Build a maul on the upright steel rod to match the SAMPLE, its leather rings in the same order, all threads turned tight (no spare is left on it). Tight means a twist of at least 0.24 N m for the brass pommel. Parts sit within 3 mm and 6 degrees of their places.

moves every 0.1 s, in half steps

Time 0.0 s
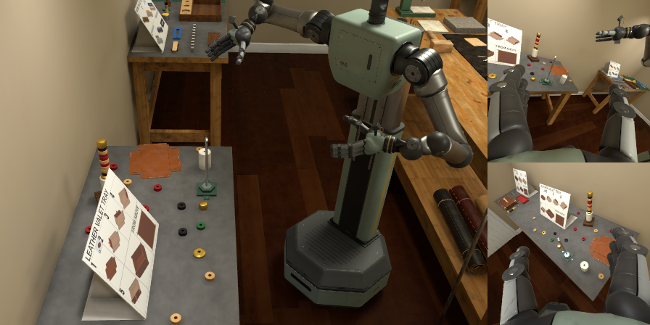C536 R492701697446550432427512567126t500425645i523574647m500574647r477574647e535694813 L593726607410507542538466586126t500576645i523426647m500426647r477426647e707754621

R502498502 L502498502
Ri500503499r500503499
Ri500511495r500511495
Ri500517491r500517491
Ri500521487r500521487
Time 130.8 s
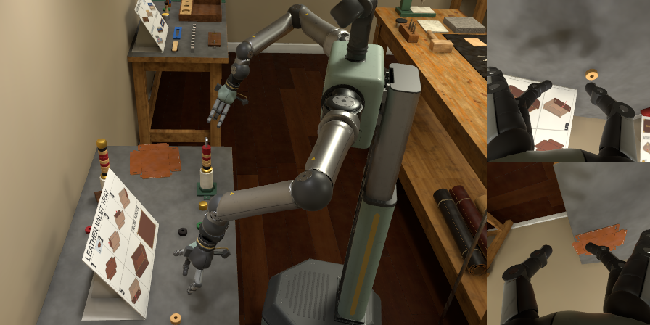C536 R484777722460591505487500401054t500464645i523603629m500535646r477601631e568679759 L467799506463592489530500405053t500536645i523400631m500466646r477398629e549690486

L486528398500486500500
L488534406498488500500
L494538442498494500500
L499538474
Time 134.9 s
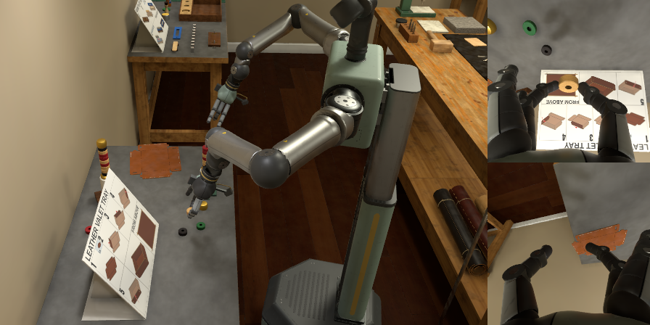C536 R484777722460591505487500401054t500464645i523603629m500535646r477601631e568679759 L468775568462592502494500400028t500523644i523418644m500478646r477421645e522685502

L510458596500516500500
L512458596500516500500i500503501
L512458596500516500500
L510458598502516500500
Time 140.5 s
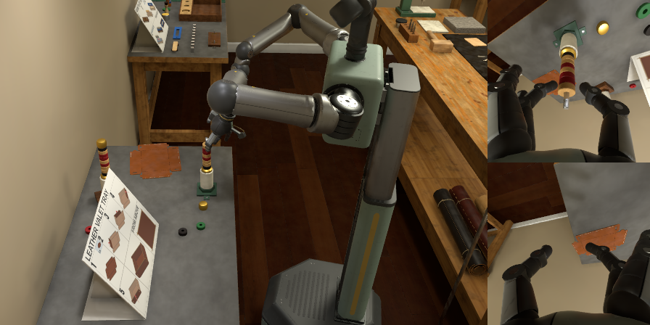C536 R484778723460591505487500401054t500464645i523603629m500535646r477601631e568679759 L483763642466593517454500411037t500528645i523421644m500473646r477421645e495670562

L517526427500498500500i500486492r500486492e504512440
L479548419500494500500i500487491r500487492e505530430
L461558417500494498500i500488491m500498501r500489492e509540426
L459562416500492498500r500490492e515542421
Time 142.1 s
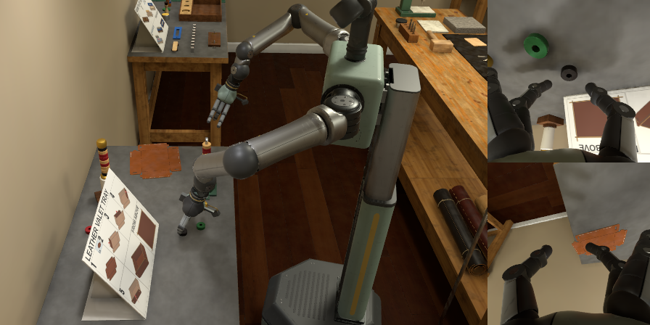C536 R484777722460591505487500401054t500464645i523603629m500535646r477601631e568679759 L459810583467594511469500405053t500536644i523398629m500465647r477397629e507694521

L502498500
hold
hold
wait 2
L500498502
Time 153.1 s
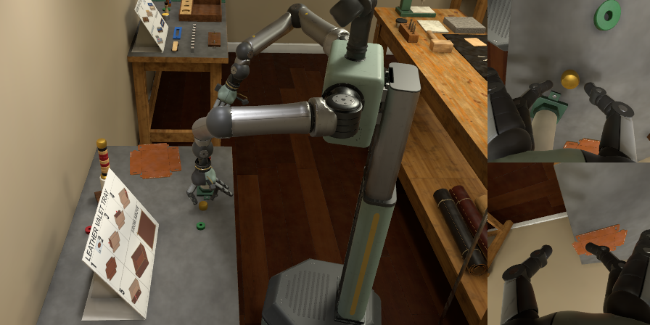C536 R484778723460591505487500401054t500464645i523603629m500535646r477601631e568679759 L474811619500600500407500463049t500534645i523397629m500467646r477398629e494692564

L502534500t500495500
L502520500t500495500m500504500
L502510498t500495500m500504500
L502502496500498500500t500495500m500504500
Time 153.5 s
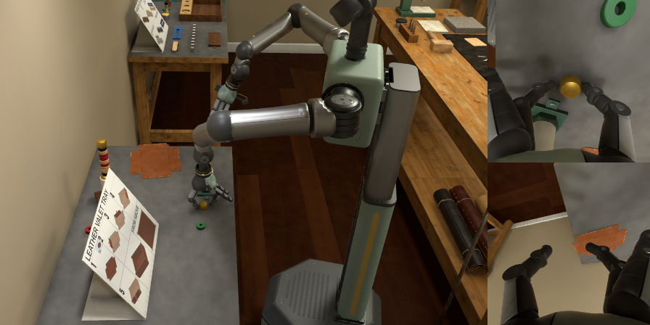C536 R484778723460591505487500401054t500464645i523603629m500535646r477601631e568679759 L474817619500600500407500463039t500529645i523397629m500472646r477398629e494696566

L502498498500496500500t500501500m500504500
Lm500504500
L502498498500498500500t500502500m500504500
L502498498500496500500m500504500
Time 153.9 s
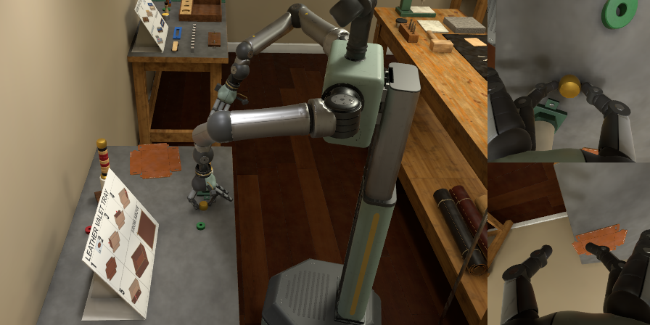C536 R484778723460591505487500401054t500464645i523603629m500535646r477601631e568679759 L474817619500600500408500461035t500529645i523397629m500477646r477398629e494696566

Lm500504500
L500498498500496500500t500498500m500502500
Lt500490498i500502502m500513496r500503502
L502498498500498500500t500480494i500505504m500527488r500506505
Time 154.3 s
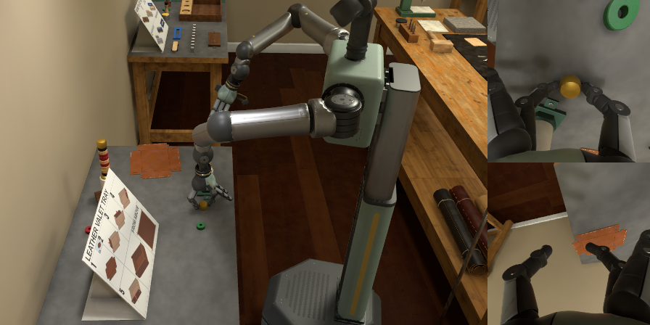C536 R484778723460591505487500401054t500464645i523603629m500535646r477601631e568679759 L474817619500600500409500458032t500528645i523398629m500479646r477398630e494697566

Lt500475490i500508506m500535481r500506505
L502494498i500507505m500534482r500506505
L502486498t500475490i500506505m500535482r500506505
L502478498i500507504r500507505
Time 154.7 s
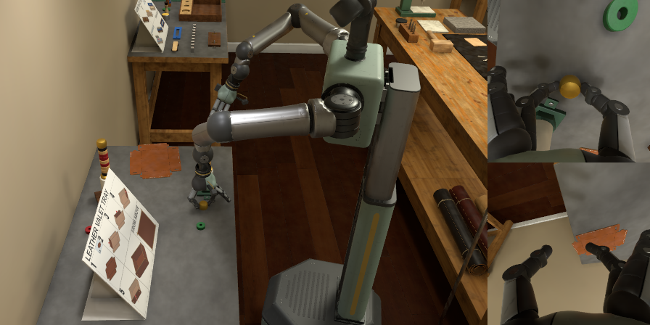C536 R484778723460591505487500401054t500464645i523603629m500535646r477601631e568679759 L474816619500600500409500458028t500526644i523406636m500480646r477405636e494696566

L502464498500504502500i500507504m500536482r500507504
L504446498500508500500i500507504r500505504
L510436498500496500500i500507504r500506504
L516438495500478500500i500507504r500506504e499464482
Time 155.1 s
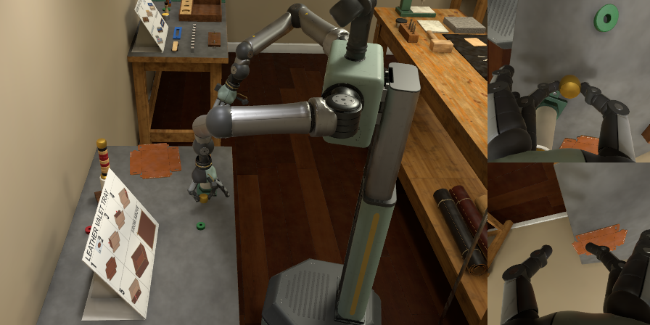C536 R484778723460591505487500401054t500464645i523603629m500535646r477601631e568678759 L475806619500600500409500458028t500526644i523414641m500480646r477412641e494689562

L520440493500468500500i500507504r500503501e499466480
L522444493500464500500
L524446493500462500500i500504502r500500499
L522446493500462500500r500504502
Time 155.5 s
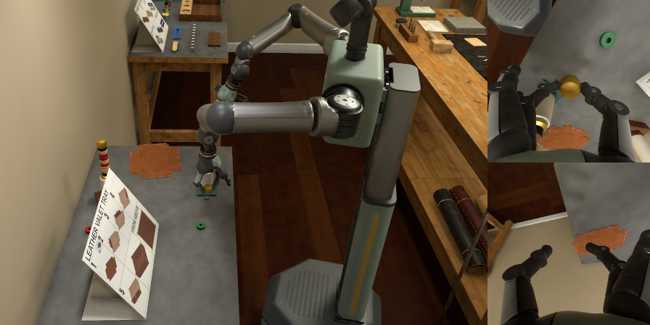C536 R484778723460591505487500401054t500464645i523603629m500535646r477601631e568679759 L479794618499600500423499436028t500526644i523421645m500480646r477416642e494683557

L522448493500462500500r500506503
L522446493500462500500
L522448493500464500500
L522446493500464500500
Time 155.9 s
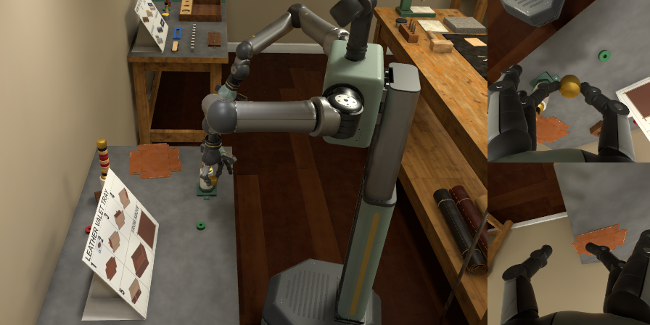C536 R484778723460591505487500401054t500464645i523603629m500535646r477601631e568679759 L484783617499600500444500417028t500526644i523422645m500480646r477422645e495679551

L522446495500462500500e506466490
L520446495500462500500e506454500
L520444497500462500500e508452498
L518444499500462500500e508456502
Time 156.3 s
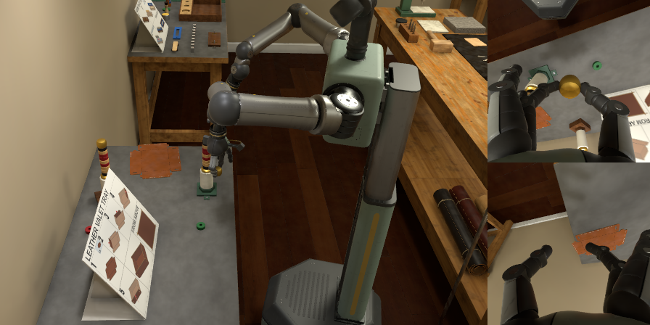C536 R484777723460591505487500401054t500464645i523603629m500535646r477601631e568678759 L488771616499600500470500404028t500526644i523422645m500480646r477422645e497669549

L516446503500462498500e510454506
L512444508500462498500e510454508
L510446512500462500500e511454514
L507444516500462500500e511454518
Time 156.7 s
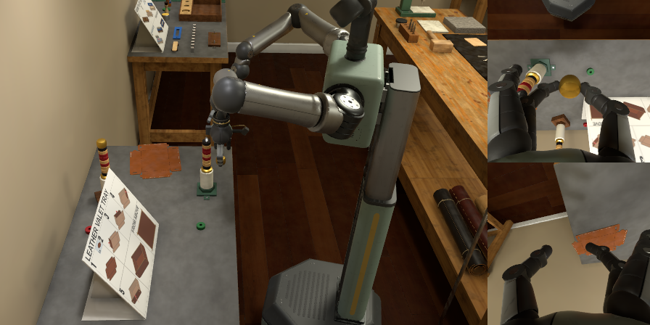C536 R484777723460591505487500401054t500464645i523603629m500535646r477601631e568679759 L491759618500600500499500400028t500526644i523422645m500480646r477422645e499659550

L501448520500464500500e507470520
L495452528500464500500e507468528
L489458532500462500500e509462538
L483460537500462500500e508470540
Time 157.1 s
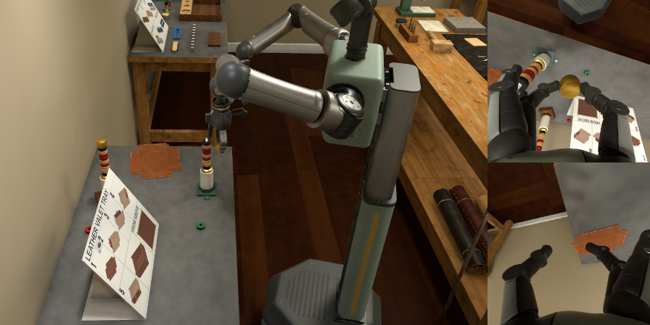C536 R484778723460591505487500401054t500464645i523603629m500535646r477601631e568679759 L489749624500600500528500404028t500526644i523422645m500480646r477422645e501651556

L481468539500462500500e502488540
L480474541500462500500e498496544
L478476541500462502500e504484550
L476476541500464502500e508480552
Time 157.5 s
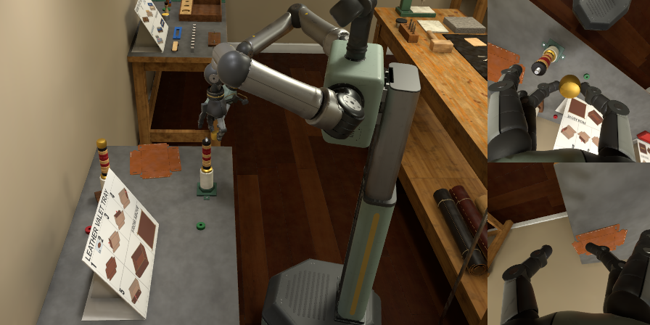C536 R484777723460591505487500401054t500464645i523603629m500535646r477601631e568678759 L485743633500600500554500416028t500526644i523422645m500480646r477422645e502647565

L476476541500464502500e506490550
L476478543502464500500e502502548
L478480541502468500500
L479484537500476502500
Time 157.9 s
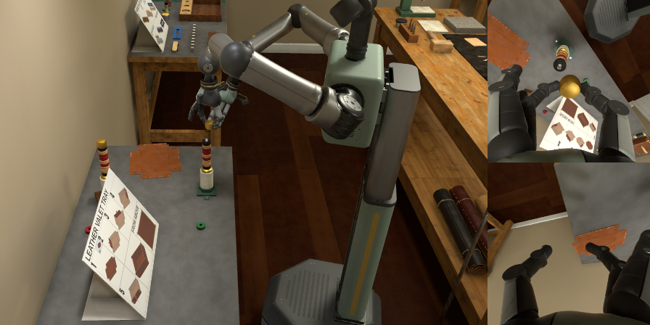C536 R484778723460591505487500401054t500464645i523603629m500535646r477601631e568679759 L479739643500600500575500433028t500526644i523422645m500480646r477422645e503646575

L485494525500488502500
L494504508
L500508498
L502506496
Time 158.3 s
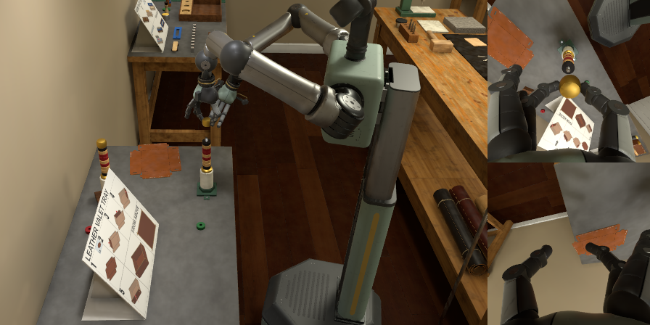C536 R484778723460591505487500401054t500464645i523603629m500535646r477601631e568679759 L477739647500600500578500437028t500526644i523422645m500480646r477422645e503648579

hold
L502500498
L502500498
hold
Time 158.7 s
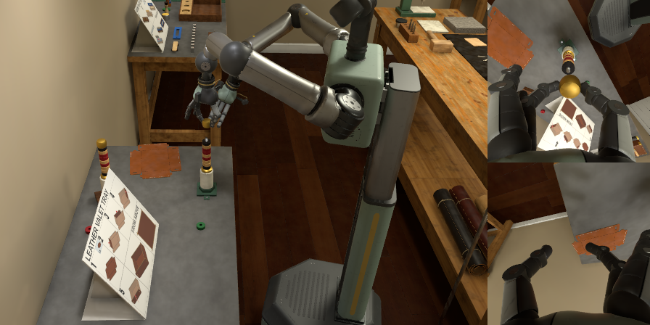C536 R484778723460591505487500401054t500464645i523603629m500535646r477601631e568679759 L476740647500600500578500437028t500526644i523422645m500480646r477422645e503648580

hold
L502510498
L500524498500498500500
L500534498
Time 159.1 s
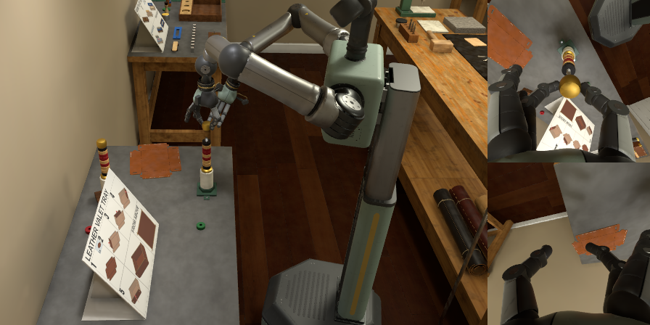C536 R484778723460591505487500401054t500464645i523603629m500535646r477601631e568679759 L476744647500600500579500438028t500526644i523422645m500480646r477422645e502650580

L500536500
L500534498
L502528498
L504516496
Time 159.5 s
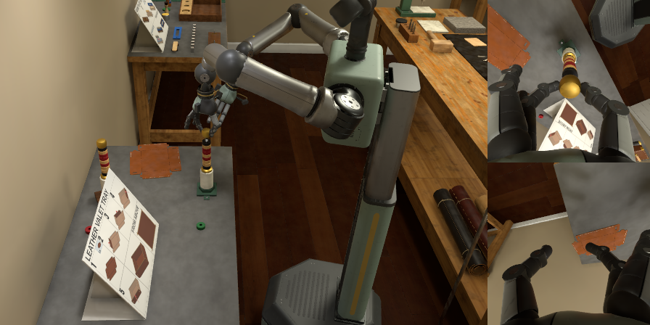C536 R484778723460591505487500401054t500464645i523603629m500535646r477601631e568679759 L476752647500600500579500438028t500526644i523422645m500480646r477422645e500655581

hold
hold
L502496498
hold
L502500498
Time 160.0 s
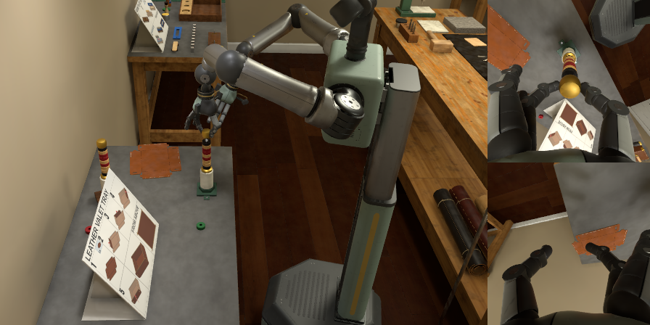C536 R484778723460591505487500401054t500464645i523603629m500535646r477601631e568679759 L476752647500600500579500438028t500526644i523422645m500480646r477422645e500655581

L502506496
L502508496
L502508496
L502506498
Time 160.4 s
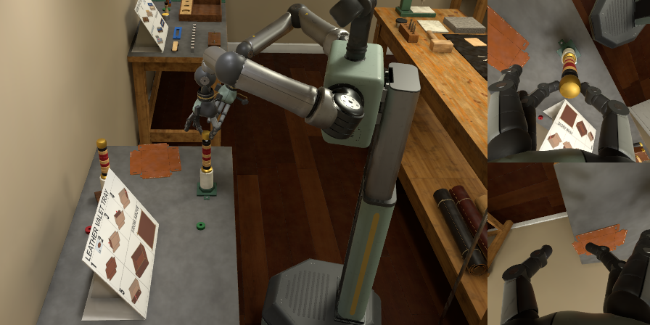C536 R484778723460591505487500401054t500464645i523603629m500535646r477601631e568679759 L476754647500600500579500438028t500526644i523422645m500480646r477422645e500656581

L502504498
hold
hold
hold
L502500496500506500500e502496506
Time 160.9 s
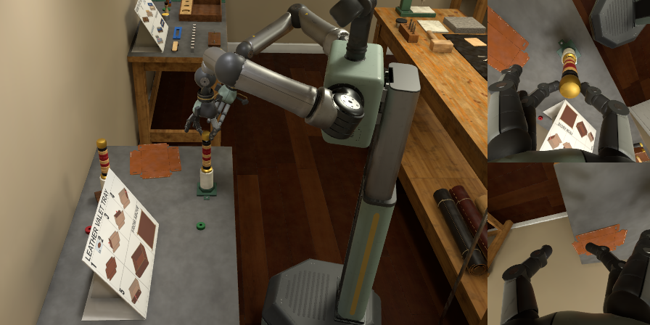C536 R484778723460591505487500401054t500464645i523603629m500535646r477601631e568679759 L476754647500600500578500438028t500526644i523422645m500480646r477422645e499657581

L502502498500514500500e502496508
L504502498500520500500
L504502498500530500500
L502500498500558500500
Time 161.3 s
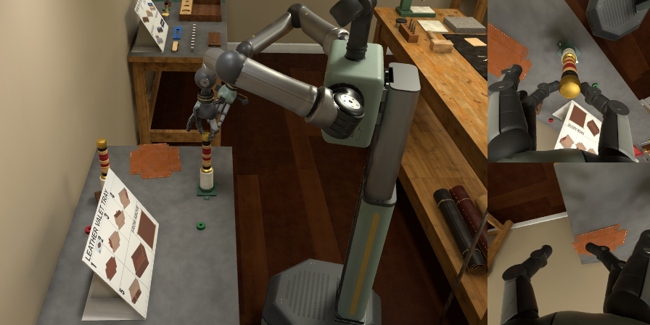C536 R484778723460591505487500401054t500464645i523603629m500535646r477601631e568678759 L476755647499600500563500423028t500526644i523422645m500480646r477422645e500656582

L504500498500588498500e511480514
L504500498500600498500
L504500498500602500500e515476517
L504500498500602500500
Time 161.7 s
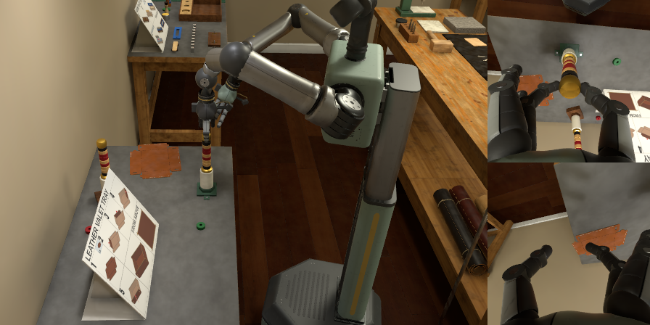C536 R484778723460591505487500401054t500464645i523603629m500535646r477601631e568679759 L476755648499600500494500400028t500526644i523422645m500480646r477422645e503650584

L504500498500602498500
L504500498500602498500
L504500496500604500500e504494510
L504500496500602500500e498502504
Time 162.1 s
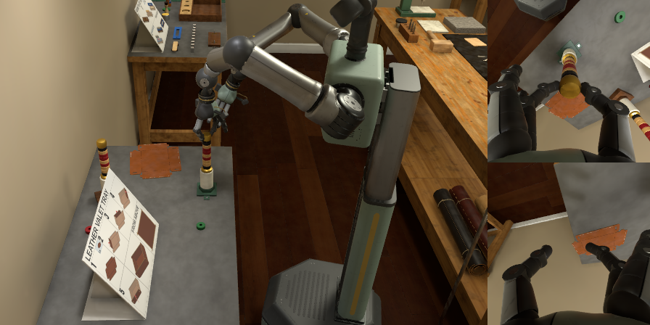C536 R484777723460591505487500401054t500464645i523603629m500535646r477601631e568679759 L477755647500600500426500433028t500526644i523422645m500480646r477422645e505647586

L504500496500602500500e496506502
L504500494500604500500
L504500494500602500500e500504504
L502500496500604500500e494512500
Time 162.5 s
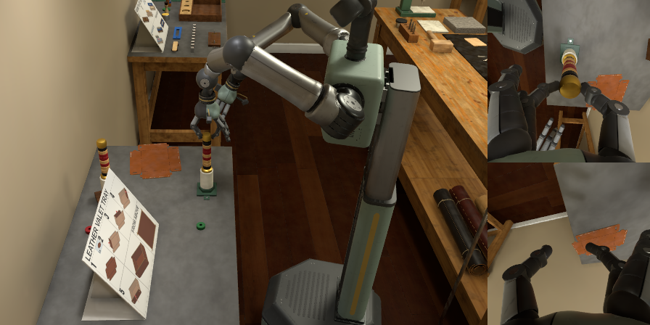C536 R484778723460591505487500401054t500464645i523603629m500535646r477601631e567679759 L477756647500600500400500505028t500526644i523422645m500480646r477422645e505646585

L500500496500602500500e498506504
L500500496500602500500e498506506
L502500496500604500500e500502506
L502500496500602500500e498504506
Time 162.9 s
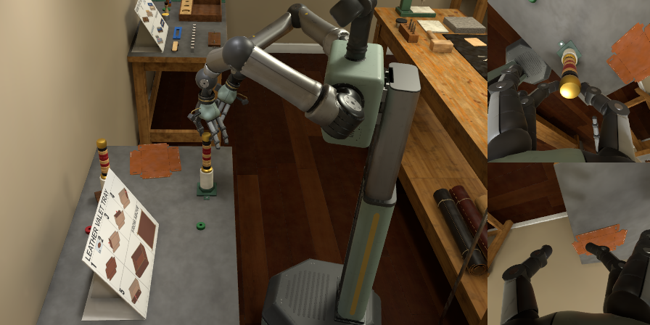C536 R484777723460591505487500401054t500464645i523603629m500535646r477601631e568679759 L477756646500600500432500573028t500526644i523422645m500480646r477422645e505646585

L500500496500604500500e498506504
L500500496500604500500e498506504
L500500496500602500500e498506504
L500500496500602500500e496508504
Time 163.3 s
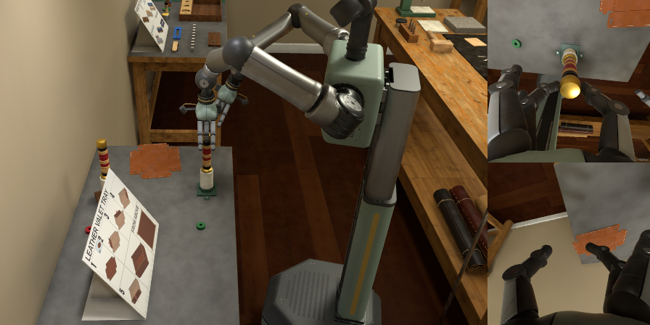C536 R484778723460591505487500401054t500464645i523603629m500535646r477601631e568679759 L476756646499600500503500600028t500526644i523422645m500480646r477422645e505647585

L500500498500602498500e500502506
L500500498500602498500e498506506
L500500498500604500500e496510504
L500500498500602500500e498506506
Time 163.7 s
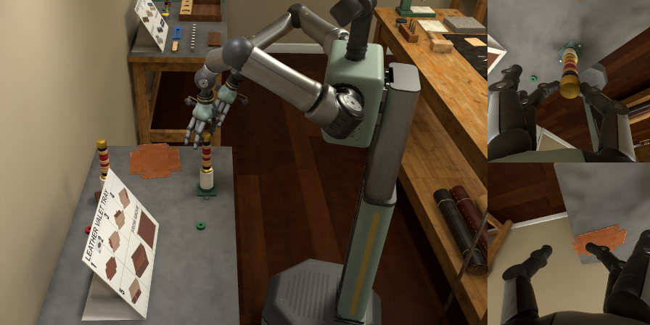C536 R484778723460591505487500401054t500464645i523603629m500535646r477601631e568679759 L476756646500600500572501569028t500526644i523422645m500480646r477422645e504647585

L502500500500602500500
L502500500500602500500
L500500500500596498500
L500500498500560498500
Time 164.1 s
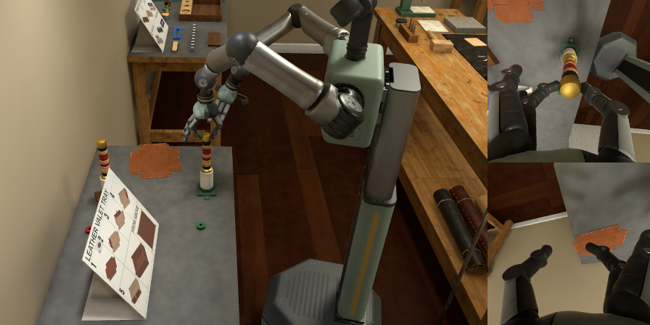C536 R484777723460591505487500401054t500464645i523603629m500535646r477601631e568679759 L476756647500600499600500505028t500526644i523422645m500480646r477422645e507644588

L500500498500522500500
L502500498
hold
Lt500481494m500528488
L502500498502498500500t500494498m500510497
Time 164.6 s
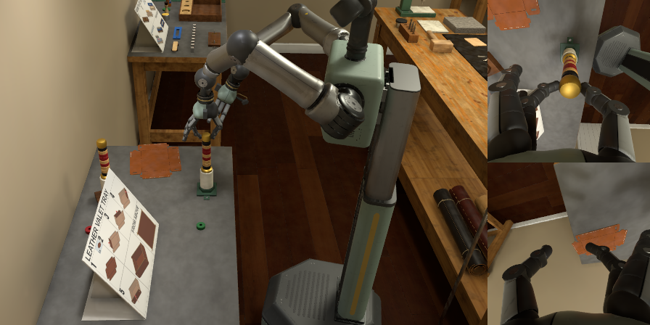C536 R484778723460591505487500401054t500464645i523603629m500535646r477601631e567679759 L476756647500600499600500501028t500526644i523422645m500480646r477422645e508643588

L502500498502496500500t500501500m500500501
L502500496500496500500m500499500
L502500496500494500500
L502500498500482500500t500501500m500500499
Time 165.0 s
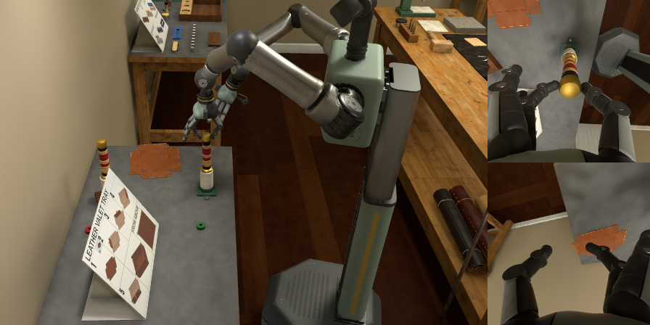C536 R484778723460591505487500401054t500464645i523603629m500535646r477601631e567679759 L476756647500600500600500504033t500528644i523422645m500477647r477422645e507643588

L502500498500464500500t500503500m500498500
L500500498500436500500t500508500i500492496m500492500r500492496
L502498496500410500500t500508500i500486492m500489500r500486492
L504498496500400502500t500505500i500484491m500492500r500481488
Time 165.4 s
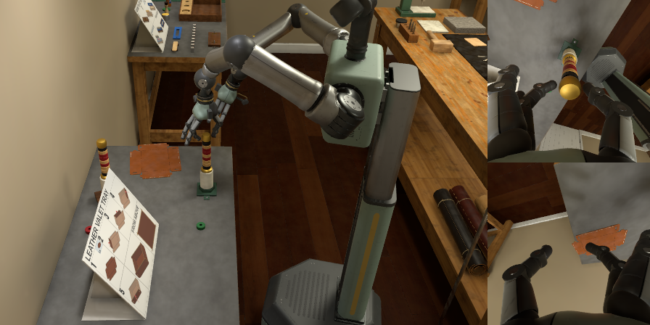C536 R484778723460591505487500401054t500464645i523603629m500535646r477601631e568679759 L476756647500600500588500548044t500533644i523416642m500471646r477415642e505647586

L502498496500398502500t500501500i500487491m500497500r500487491
L504500496500398500500i500489491r500489492
L504500496500398502500t500499501i500495496r500493495
L502498498500398502500i500493494
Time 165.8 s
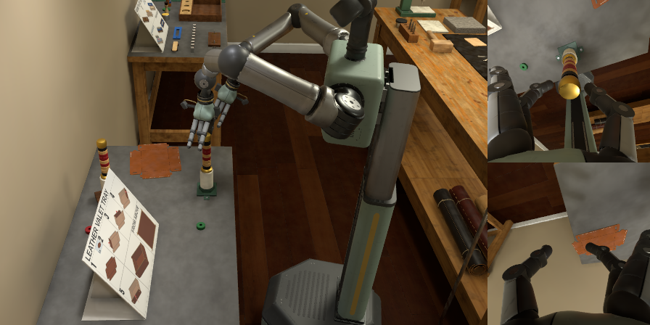C536 R484778723460591505487500401054t500464645i523603629m500535646r477601631e568679759 L476756647500600500529500596049t500535644i523404635m500468646r477399631e501653582

L504498498500398500500
L504500498500396500500r500499499e490526496
L504500498500396502500i500496497
L502498498500398502500r500498498
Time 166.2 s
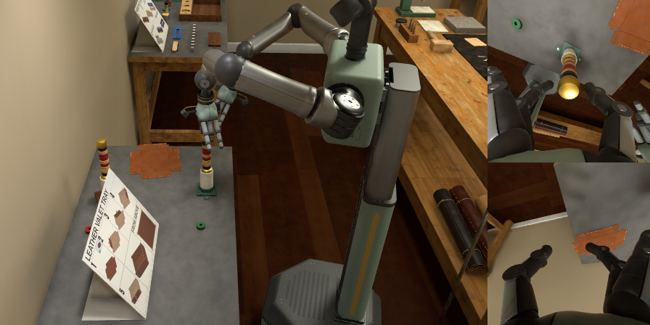C536 R484777723460591505487500401054t500464645i523603629m500535646r477601631e568678759 L476756647500600500453500589048t500534645i523399631m500468646r477399631e499658580

L502498498500398500500i500498498e498510502
L502498496500398500500
L504498498500396502500e502496506
L504500498500398502500
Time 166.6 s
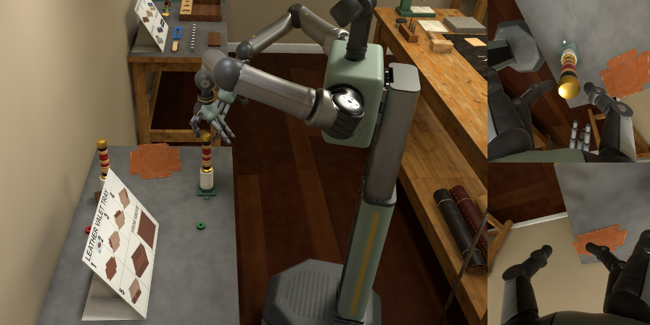C536 R484778723460591505487500401054t500464645i523603629m500535646r477601631e568679759 L476756647500600500404500529048t500534645i523397629m500468646r477399631e498659580

L502498498500398500500e500500508
L502498498500396500500
L502498498500398502500e500502508
L502500496500396500500e500502506
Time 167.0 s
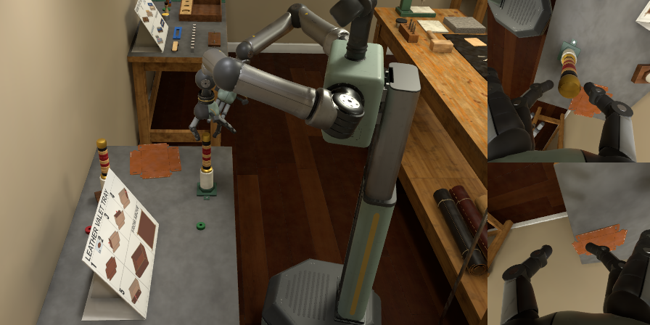C536 R484778723460591505487500401054t500464645i523603629m500535646r477601631e568679759 L476756647499600500411499454048t500534645i523397629m500468646r477399631e498660580

L502498498500398500500e502498506
L502498498500398502500e500504504
L500498498500396502500e500502506
L500498496500396500500e498506504
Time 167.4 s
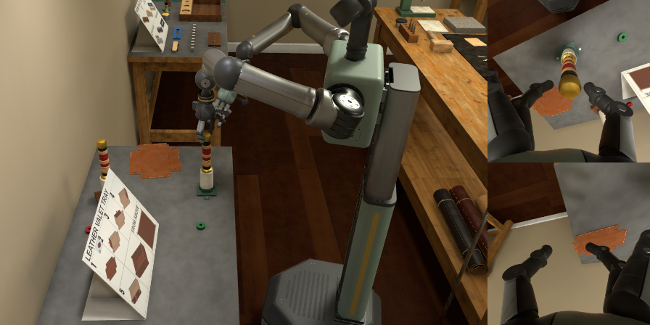C536 R484777723460591505487500401054t500464645i523603629m500535646r477601631e568679759 L476756647499600500469500405048t500534645i523397629m500468646r477399631e498660580

L502498496500396500500e500500504
L502500498500398502500e500504502
L502498498500398502500e500502504
L502498496500396502500e498506502
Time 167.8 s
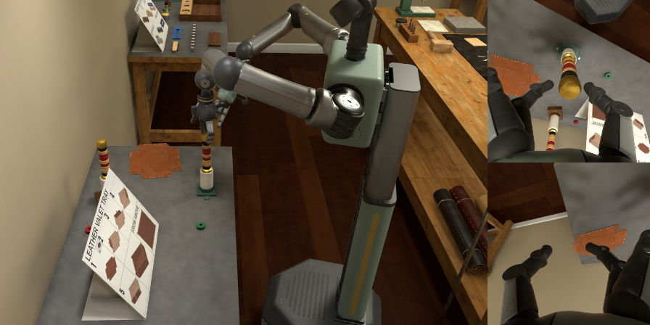C536 R484778723460591505487500401054t500464645i523603629m500535646r477601631e568679759 L476756647500600500545500411048t500534645i523397629m500468646r477399631e498660580

L500498496500396502500e500500504
L502500496502398500500e498508502
L502498498502404500500
L502498496500442500500
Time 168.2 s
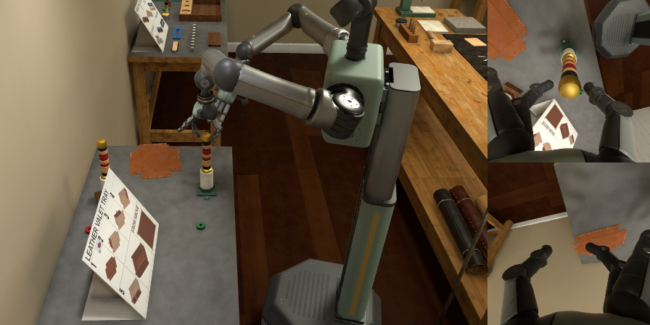C536 R484778723460591505487500401054t500464645i523603629m500535646r477601631e568679759 L476756647500600500594500466048t500534645i523397629m500468646r477399631e498662580

L502498496500478502500
hold
hold
L504498498500504500500t500498500m500501500r500498498
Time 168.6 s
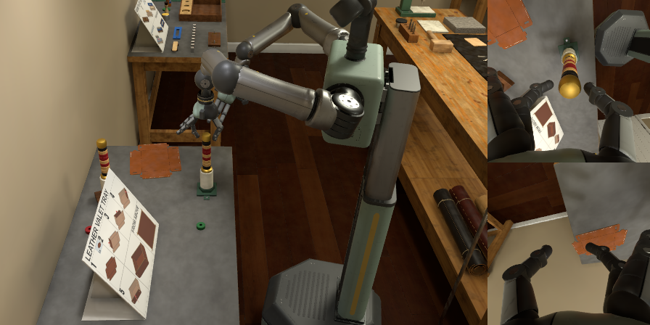C536 R484778723460591505487500401054t500464645i523603629m500535646r477601631e568679759 L476756647499600500597501475048t500534645i523397629m500468646r477399631e497662579

Lt500495500m500505500
L504500496500504500500t500495500
Lt500494500m500505500
L502498496500502500500t500494500m500505500
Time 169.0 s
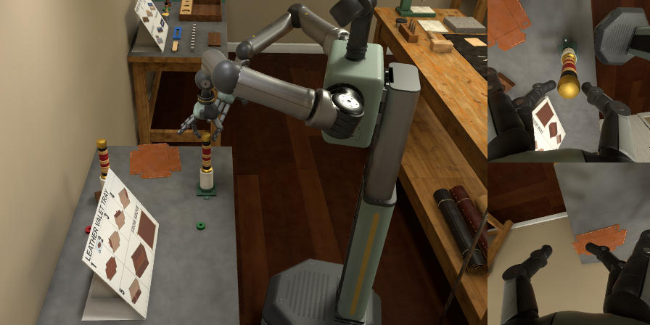C536 R484778723460591505487500401054t500464645i523603629m500535646r477601631e568679759 L476756647499600500596501473039t500530645i523397629m500472646r477400632e497662579

L502498496500504500500t500494500m500505500
L502498496500504500500t500494500m500505500
L502498498500504500500t500499500m500501500
Lt500490496i500503502m500515495r500499499
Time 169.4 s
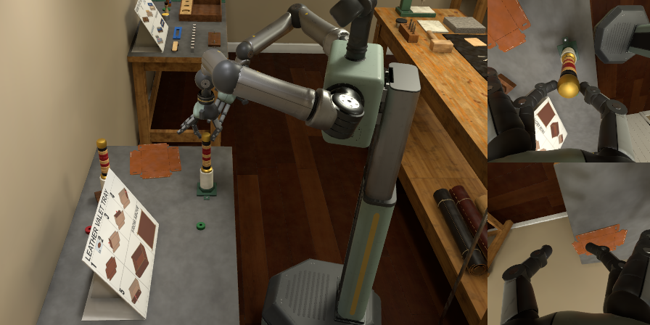C536 R484778723460591505487500401054t500464645i523603629m500535646r477601631e568679759 L476756646499600500595500470033t500526646i523397629m500475647r477400632e498662579

L502498498500506500500t500481492i500506505m500528488r500502501
L502498498500518500500t500474489i500506505m500537482r500505504e502494506
L502498498502534500500i500506505r500506505
L502498498500566500500i500506505r500505503
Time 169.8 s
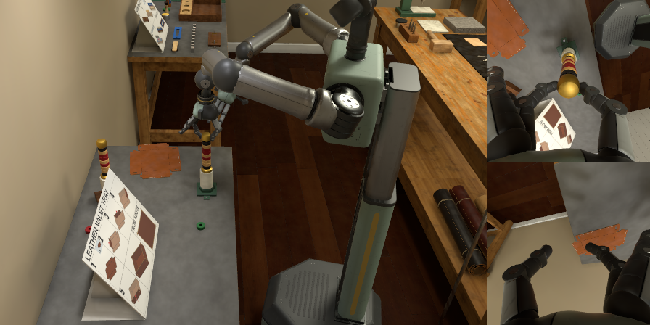C536 R484778723460591505487500401054t500464645i523603629m500535646r477601631e568678759 L476756647499600500590500457029t500524644i523404634m500477646r477407637e498661579

L504496498500594498500i500507505r500503502e511476514
L504496498500606498500t500478491i500507504m500533485r500503502
L502498498500610500500t500475490i500507504m500536483r500506503
L502496498500610500500i500507504r500505503e513472516
